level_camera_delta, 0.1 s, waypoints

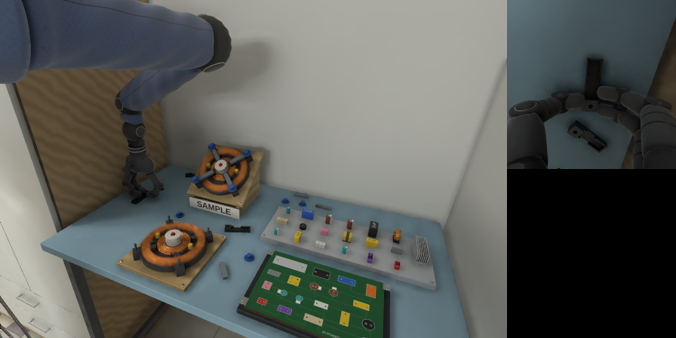R -408 581 957, 0 100 0, -94 0 33, 17, tips 0 -22 158, 15 18 159, -15 18 159. Base. Camera 583, 1 44 90, 100 -1 0

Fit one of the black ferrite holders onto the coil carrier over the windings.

R500492500500500500486t500503498i500497499m500496499 B500500500
